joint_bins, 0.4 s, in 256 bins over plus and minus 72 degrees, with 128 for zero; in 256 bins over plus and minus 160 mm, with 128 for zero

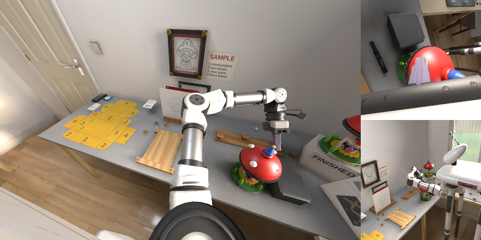R joints -19 100 94 81 40 89 30, 666 -281 975, -56 -29 -77, -82 9 57, 0. Torso joints 620. Base. Head 18 43. Camera 248 25 1417, 70 23 -68, 31 -95 0

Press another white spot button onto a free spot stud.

130 129 127 125 127 130 128 0 128 128 128 128 128 128
